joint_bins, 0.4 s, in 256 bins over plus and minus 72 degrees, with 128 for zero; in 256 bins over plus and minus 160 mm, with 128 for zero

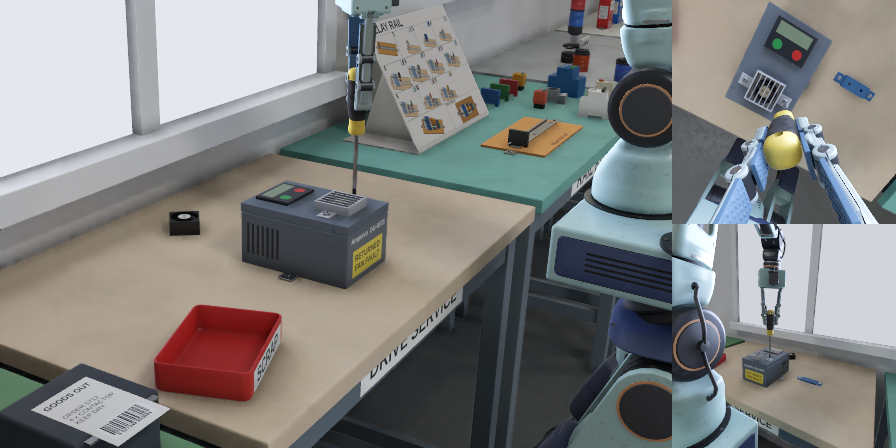R joints -6 7 11 104 -1 69 -29, 430 115 272, 0 0 -100, 72 -69 0, 31. Torso joints 380. Base. Camera -253 1296 593, 48 -80 -36, -85 -53 3

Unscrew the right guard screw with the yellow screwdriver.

134 128 134 128 128 128 47 41 128 128 128 128
